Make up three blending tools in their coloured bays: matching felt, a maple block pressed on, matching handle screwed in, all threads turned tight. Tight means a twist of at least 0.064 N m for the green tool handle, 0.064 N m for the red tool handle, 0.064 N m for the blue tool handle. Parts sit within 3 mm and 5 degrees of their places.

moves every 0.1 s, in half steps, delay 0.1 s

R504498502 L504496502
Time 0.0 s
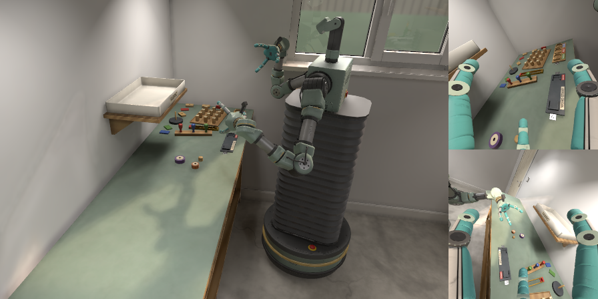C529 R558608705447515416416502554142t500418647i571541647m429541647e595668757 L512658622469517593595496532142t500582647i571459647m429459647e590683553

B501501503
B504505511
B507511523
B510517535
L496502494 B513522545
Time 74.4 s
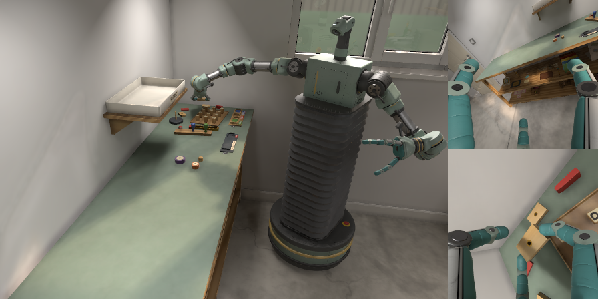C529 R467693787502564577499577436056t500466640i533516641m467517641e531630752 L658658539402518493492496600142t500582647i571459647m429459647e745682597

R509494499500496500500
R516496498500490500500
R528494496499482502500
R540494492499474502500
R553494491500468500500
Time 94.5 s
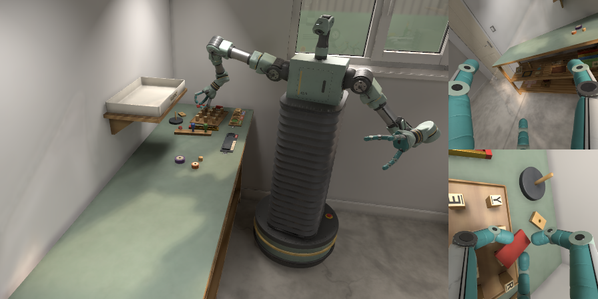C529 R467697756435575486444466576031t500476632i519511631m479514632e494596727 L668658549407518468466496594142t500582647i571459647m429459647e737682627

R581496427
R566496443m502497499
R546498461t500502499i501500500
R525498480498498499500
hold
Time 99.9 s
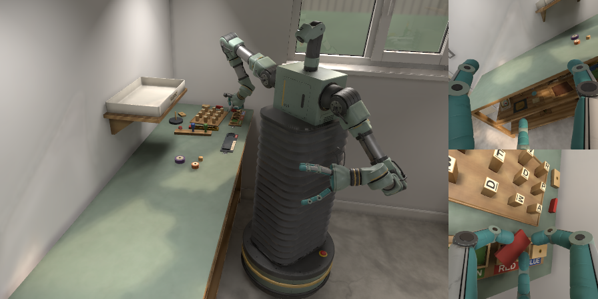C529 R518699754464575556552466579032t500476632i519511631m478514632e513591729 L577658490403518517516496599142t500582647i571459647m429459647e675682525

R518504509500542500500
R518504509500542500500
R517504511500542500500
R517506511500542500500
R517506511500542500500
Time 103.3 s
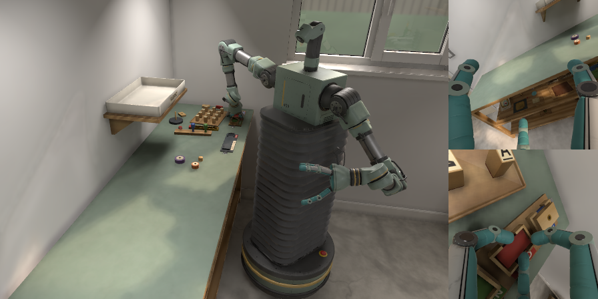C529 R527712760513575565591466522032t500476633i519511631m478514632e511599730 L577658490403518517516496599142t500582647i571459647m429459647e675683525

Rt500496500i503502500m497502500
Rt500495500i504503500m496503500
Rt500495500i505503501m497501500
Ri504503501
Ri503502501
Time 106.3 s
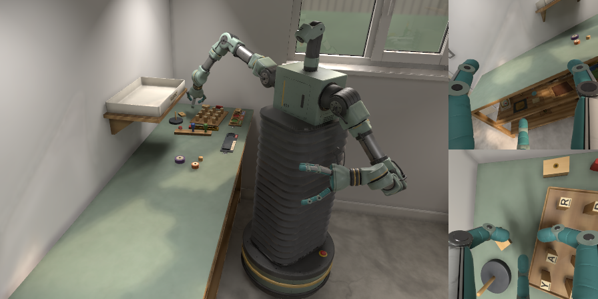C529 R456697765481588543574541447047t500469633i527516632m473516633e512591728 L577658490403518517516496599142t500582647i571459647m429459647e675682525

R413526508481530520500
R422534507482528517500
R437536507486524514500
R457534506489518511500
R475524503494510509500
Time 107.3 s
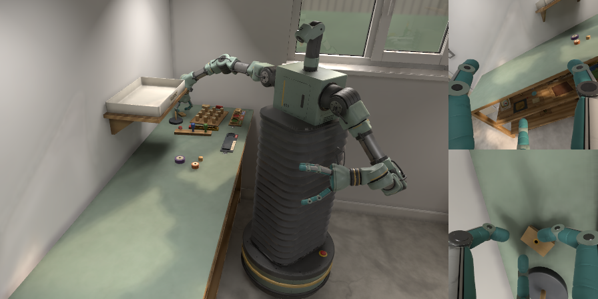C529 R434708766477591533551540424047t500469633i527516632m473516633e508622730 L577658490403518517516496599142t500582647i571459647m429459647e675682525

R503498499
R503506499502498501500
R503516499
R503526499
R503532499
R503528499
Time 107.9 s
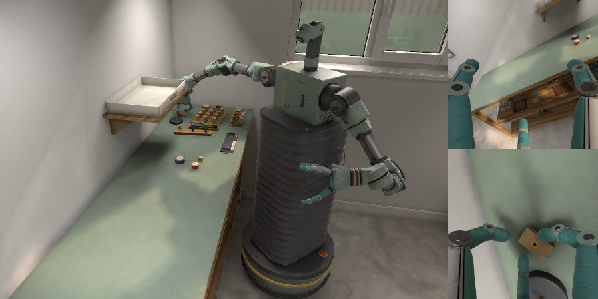C529 R434712766477591534552541425047t500469633i527516632m473516633e508624730 L577658490403518517516496599142t500582647i571459647m429459647e675682525

R503522499t500503500i497498500m504498500
R504510500t500509500i492495500
Ri496498500m504498500
R505498498i496498500m504497500
R503498497t500499499i499499499m502499499
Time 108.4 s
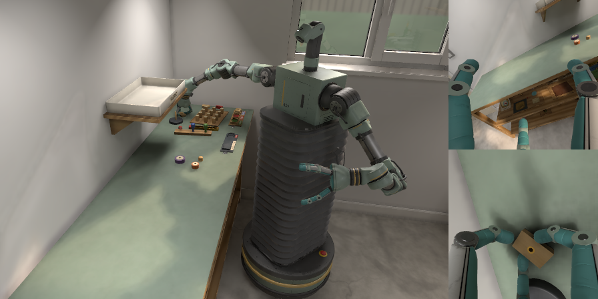C529 R434716766477591534551541425036t500477633i523513633m476514633e508629729 L577658490403518517516496599142t500582647i571459647m429459647e675682525

Rt500500499i496498498m505498498
Rt500500499m505498497
Ri495499498
hold
hold
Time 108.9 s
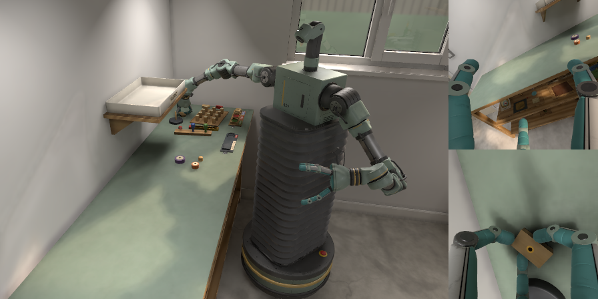C529 R434716766477591534552541425034t500477631i523512632m477512632e508629729 L577658490403518517516496599142t500582647i571459647m429459647e675682525

hold
hold
R503496499
hold
R503494499
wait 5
R504488500
R504478500
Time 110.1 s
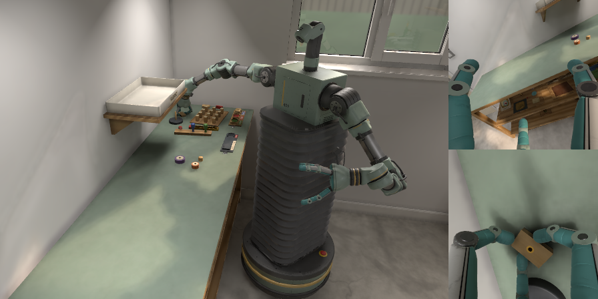C529 R434716766477591534552541425034t500477631i523512632m476511632e508629729 L577658490403518517516496599142t500582647i571459647m429459647e675682525

R503464499
R503454499
R503456499
R503464499
R503480499
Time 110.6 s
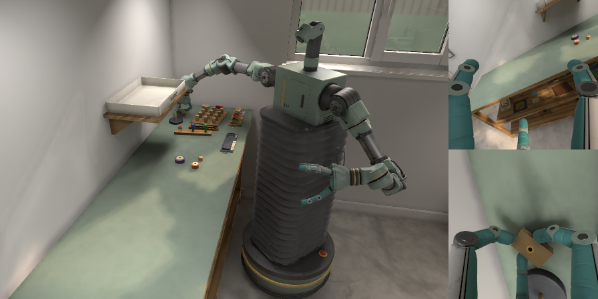C529 R435709766477591534551541425034t500477631i523512632m476511632e508621730 L577658490403518517516496599142t500582647i571459647m429459647e675682525

R502490501
hold
hold
hold
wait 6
R512488498
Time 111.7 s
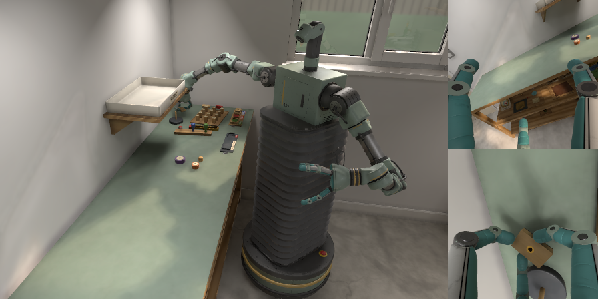C529 R435707766477591534552541425034t500477631i523512632m476511632e508620731 L577658490403518517516496599142t500582647i571459647m429459647e675682525

R522480498500504500500
R542470498500510500500
R562466495500514500500
R587466494501520498500
R604468493499524497500
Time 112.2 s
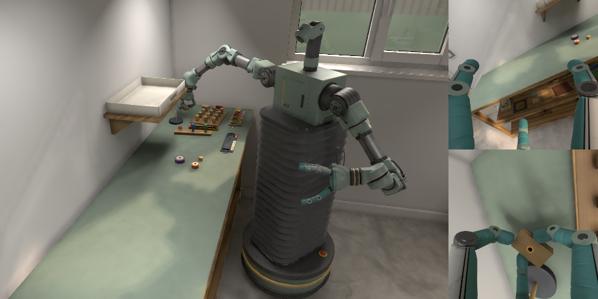C529 R443703765479591536547542422034t500477631i523512632m476511632e509609731 L577658490403518517516496599142t500582647i571459647m429459647e675682525

R616476491498528499500
R618482492498528499500
R620488493499528497500
R618490492499528497500
R620494493499528497500
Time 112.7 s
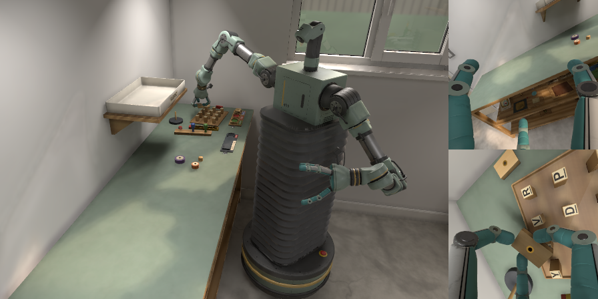C529 R469698763487591539529541414034t500477631i523512632m476511632e511587726 L577658490403518517516496599142t500582647i571459647m429459647e675682525

R620496491498528499500
R620498491498528499500
R620500491498530499500
R620504493499530497500
R620508493499528497500
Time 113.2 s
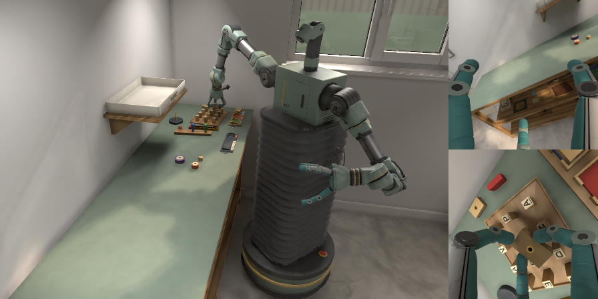C529 R496698761497591540510541409034t500477631i523512632m476511632e515578724 L577658490403518517516496599142t500582647i571459647m429459647e675682525

R619512494501528498500
R615516493500528500500
R604522495500526500500e550514537
R587524494498520499500e540522534
R562522497499514497500
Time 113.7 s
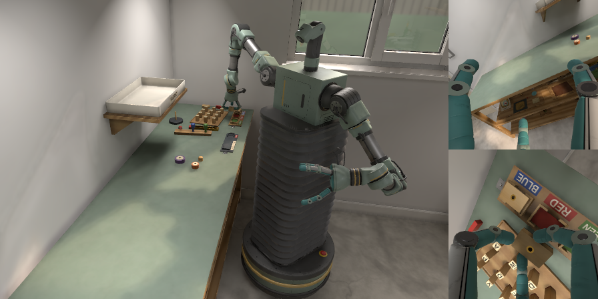C529 R521702760505591540490540409034t500477631i523512632m476511632e527578732 L577658490403518517516496599142t500582647i571459647m429459647e675682525

R539518499501510498500
R522510498
hold
hold
hold
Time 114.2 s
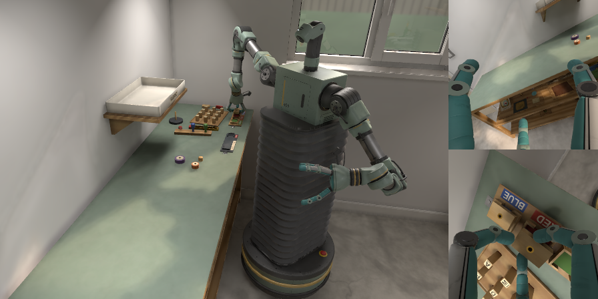C529 R528705759508591540486541410034t500477631i523512632m476511632e531581736 L577658490403518517516496599142t500582647i571459647m429459647e675682525

hold
hold
R501500503
hold
R501500503
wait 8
R502502501
R502508501497500501500
R502516501
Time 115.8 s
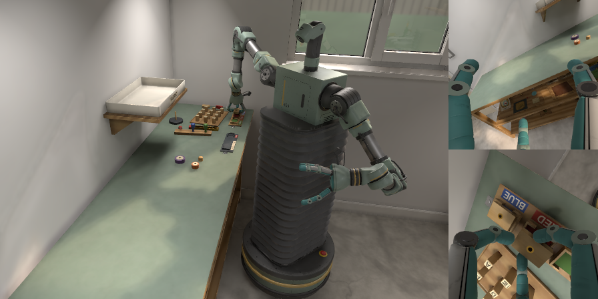C529 R528705759508591540486541410034t500477631i523512632m476511632e531582736 L577658490403518517516496599142t500582647i571459647m429459647e675682525

R502520501
R502522501499500502500
R501520503499498502500
R499516502
R502510501
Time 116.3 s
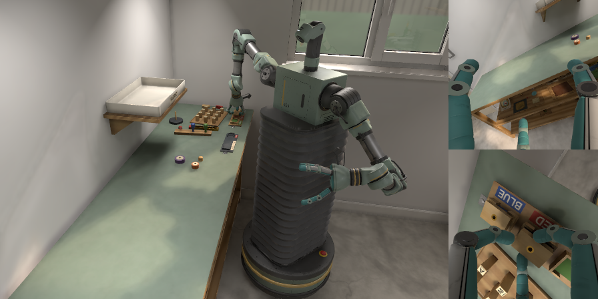C529 R528710760507592539486539409034t500477631i523512632m476511632e530586738 L577658490403518517516496599142t500582647i571459647m429459647e675682525

R503506499
hold
hold
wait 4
R502496501i496499499m504500499
R502494501t500497500i499501499m501502499
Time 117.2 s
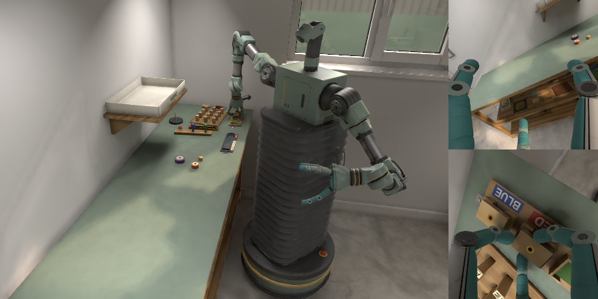C529 R528712760507592539486539409034t500477631i523512632m476511632e530588738 L577658490403518517516496599142t500582647i571459647m429459647e675682525

R502492501t500493501i503503500m498504500
R502490501t500492501i504504500m496504500
R502486501i504504501m496503501
R502478501
R502476501i501501500m499501500
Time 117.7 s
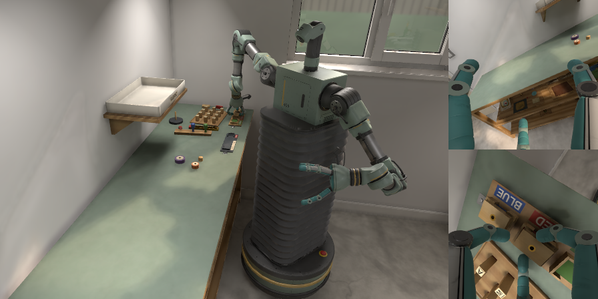C529 R528710760507592539486539409045t500469632i527515632m473515632e530586738 L577658490403518517516496599142t500582647i571459647m429459647e675682525

R502476501t500503500i496498500m504498500
R501484498504500500500t500511500i490494500m510494500
R502492496512502498500i490494500m510494500
R502498494521502496500t500511500i490494500m510494500
R502502494526500495500t500501499i497498498m503498498
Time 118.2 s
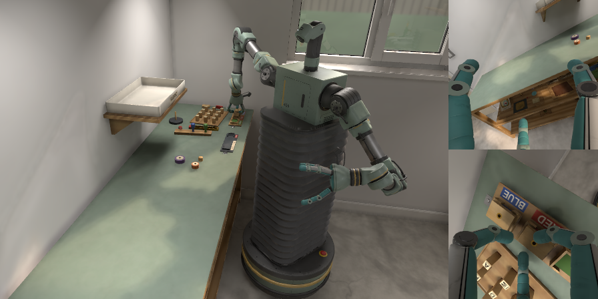C529 R528706759507591541486542410030t500477632i520512633m480512633e530583736 L577658490403518517516496599142t500582647i571459647m429459647e675682525

R500506494523500496500t500499500i497498500m502499500
R500510496518500499500t500501500m502499500
R501514498t500503501
R504518500t500501500i499499499e495526507
R504518502t500503498i494497496m505497497
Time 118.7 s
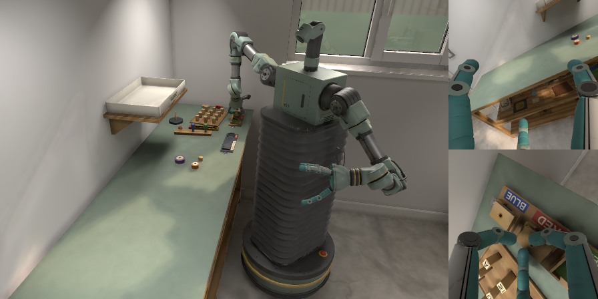C529 R528708759509583555487555418019t500481632i515509633m485509633e526590737 L577658490403518517516496599142t500582647i571459647m429459647e675682525

R502518501t500506497i491495495m509495495
R502518501t500506497i492497496m508497496
R501514503t500499502i505504504m496505504
Ri508508507m493508507
R501510503i509510508m491510508
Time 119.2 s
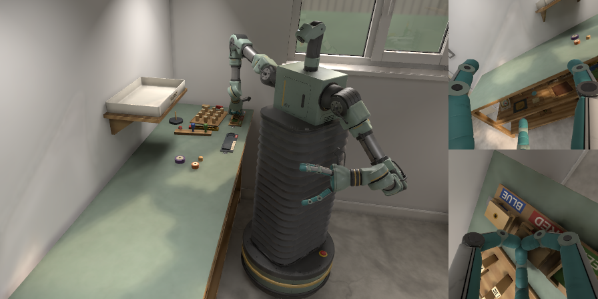C529 R528711758509583555487556418004t500486630i508502627m492501627e525593738 L577658489403517517516495599142t500582647i571459647m429459647e675682525

Ri509510508m491511508
Ri510511508m490511508
Ri511512509m490512508
Ri511512509m489513509
R500508500i512513510m489513509
R499500502i512513510m488514510
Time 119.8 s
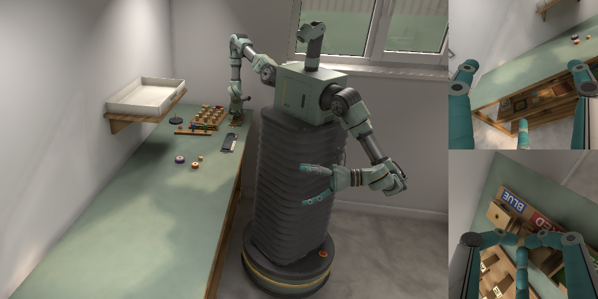C529 R528710759509583555487556418011t500483633i511505629m489504629e526592738 L577659489403517517516495599142t500582647i571459647m429459647e675682525

R497486501i513513510m488514509
R494474504501500498500t500496500i516514508m485515508
R484460513503498499500t500488500i522517503m479517503
R470450527504498500500t500483503i528519503m473518503
R448448542509498499500t500482510i516507507m484506507
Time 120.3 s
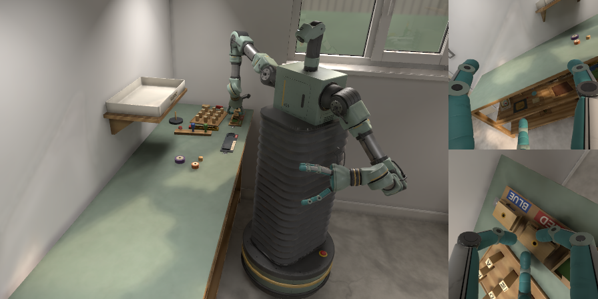C529 R527705760510583555487556418043t500478633i527520638m474520638e527588737 L577658490403518517516496599142t500582647i571459647m429459647e675682525

R431456552511498500500t500485512i503498507m496497507e493478486
R418470564513496499500i495493504m504493504e483498489
R411480570513496499500t500497503i494494501m505494501e477514493
R406490572513496499500e471532497
R405494574513496499500t500499499m502499500
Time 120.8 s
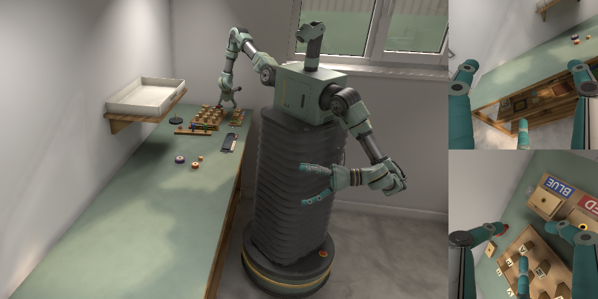C529 R511697772509578562490563423072t500458646i539523645m461523645e524584733 L577658490403518517516496599142t500582647i571459647m429459647e675683525

R406500572513496499500
R408504573515496500500
R408510573515496500500
R411516570515496500500
R421520563513496501500
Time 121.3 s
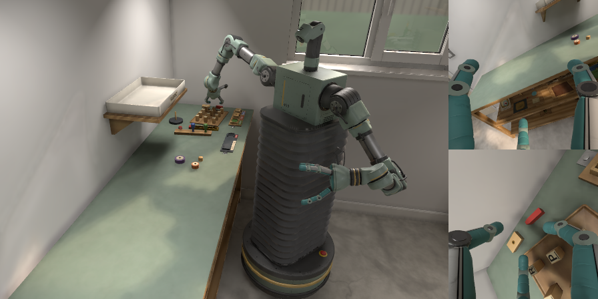C529 R489697789509570570493571430070t500457645i537522645m463522645e517596734 L577658490403518517516496599142t500582647i571459647m429459647e675682525

R434522551511496500500
R453522537508496501500
R471518523
R487508512504498502500
hold
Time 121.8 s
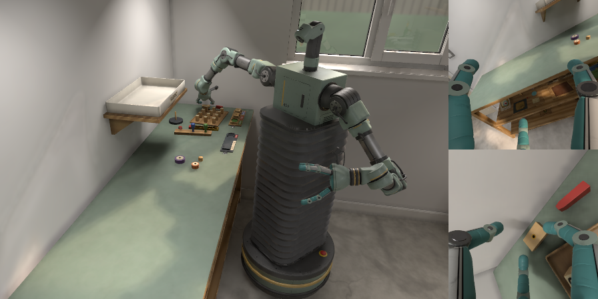C529 R475703800508565575495576435070t500457645i537522645m463522645e513612734 L577658490403518517516496599142t500582647i571459647m429459647e675682525

R502498501502500501500
hold
hold
R502496501
hold
R504500502
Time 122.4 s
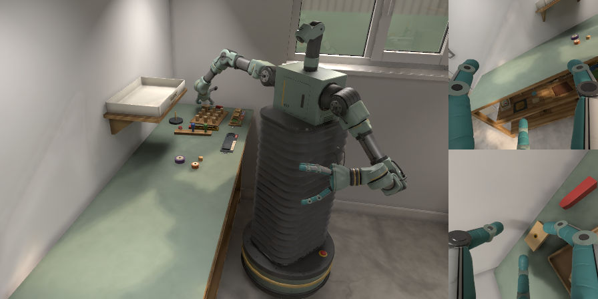C529 R474703801507564576495577436070t500457645i537522645m463522645e512614733 L577658490403518517516496599142t500582647i571459647m429459647e675682525

R504506506
R504516510
R506524511
R505528509
R505524504
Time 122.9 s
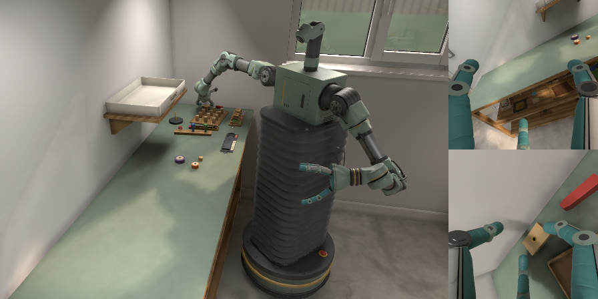C529 R475707802507564576495576436070t500457645i537522645m463522645e512617733 L577658490403518517516496599142t500582647i571459647m429459647e675682525

R501514503t500506494i495497494m505497494
R501508503
R501504503t500505495i496498495m504498495
R503504503t500500503i497499502m502499502
Rt500501503i495498502m505498502
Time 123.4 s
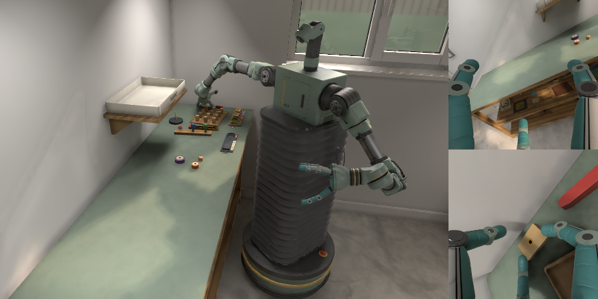C529 R475711803507564576494577436060t500463639i534519640m466519640e511622733 L577658490403518517516496599142t500582647i571459647m429459647e675682525

hold
Rt500504497i493497497m507497497
hold
Rt500502498
Ri494499498
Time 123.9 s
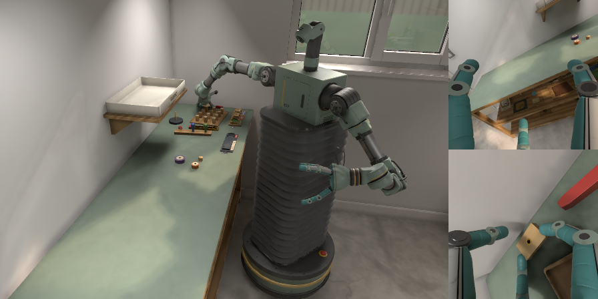C529 R475711804507564576494576436056t500466639i533517641m467517641e511622733 L577658490403518517516496599142t500582647i571459647m429459647e675682525

hold
Rm506499499
R503496497
hold
hold
hold
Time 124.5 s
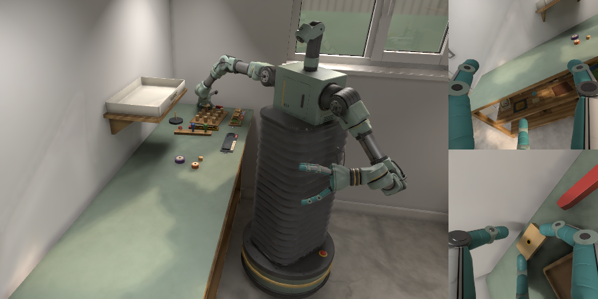C529 R475711803507564576495576436056t500467639i533517641m467517641e511622733 L577658490403518517516496599142t500582647i571459647m429459647e675682525

R502486501
R502476501
R503456499
R505438493
R511422479
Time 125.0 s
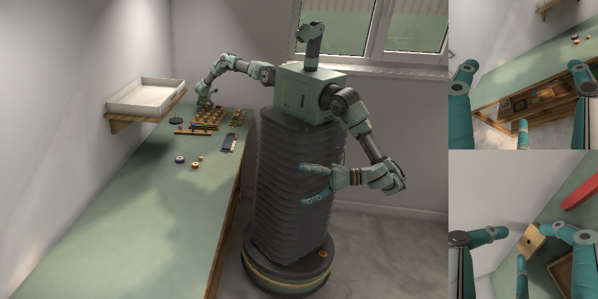C529 R475707803507564576495577436056t500467639i533517641m466517641e512619733 L577658490403518517516496599142t500582647i571459647m429459647e675682525

R520416461
R531422435e523402501
R541434415e527408498
R544452401
R545468400
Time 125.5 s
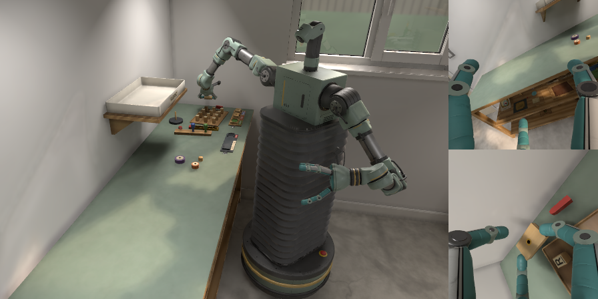C529 R480690790507564576495577436056t500467639i533517641m466517641e516598733 L577658490403518517516496599142t500582647i571459647m429459647e675682525

R538482418
R528490442
R517496470
hold
hold
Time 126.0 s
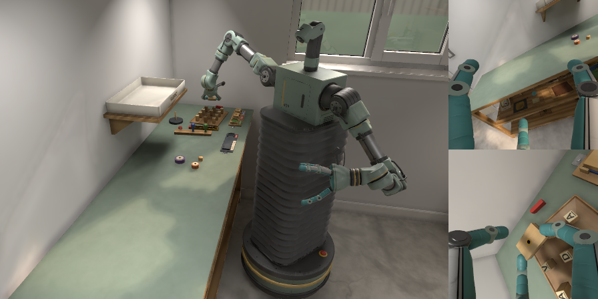C529 R487687776507564576495577436056t500467639i533517641m466517641e518589732 L577658490403518517516496599142t500582647i571459647m429459647e675682525

hold
hold
hold
R502498501
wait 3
B500501498
B499503495
B499505492
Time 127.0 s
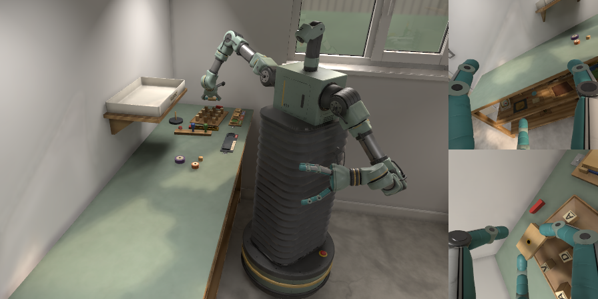C529 R487687776507564576494577436056t500467639i533517641m466517641e518589732 L577658490403518517516496599142t500582647i571459647m429459647e675682525

B498507490
B498508488
B498509487
B498509486
B497510485
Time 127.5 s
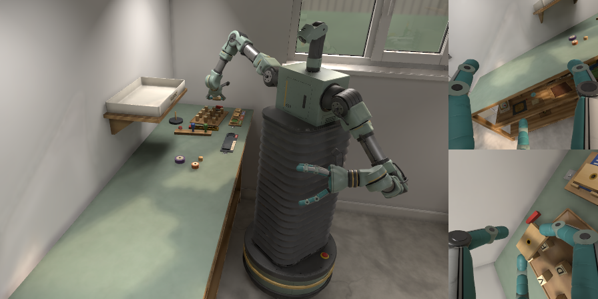C529 R496687778510564576492577436056t500467639i533517641m466517641e525589733 L575658489404518521520496598142t500582647i571459647m429459647e674682520

B497510484
B497510484
B498510485
B498509486
B498508487
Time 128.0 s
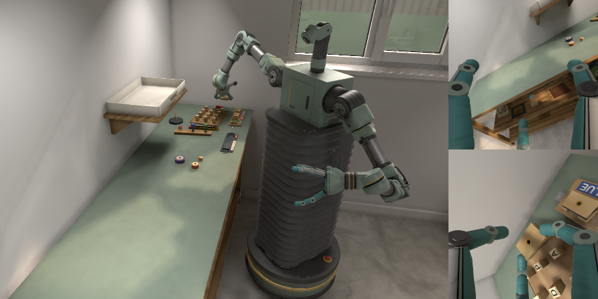C529 R509687780514564575488577437056t500467639i533517641m466517641e536589733 L571658487405518526526496597142t500582647i571459647m429459647e672682513

B498507489
B499506491
B499504494
B499502496
B499503496
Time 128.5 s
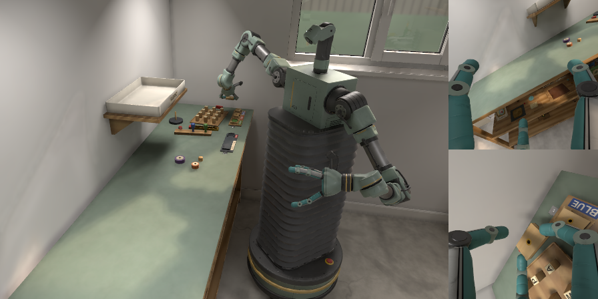C529 R517687781517564575486577437056t500467639i533517641m466517641e542589734 L569658486406518530529496596142t500582647i571459647m429459647e671682508

B497510484
B495521468
B494529456
B494529457
B495520470
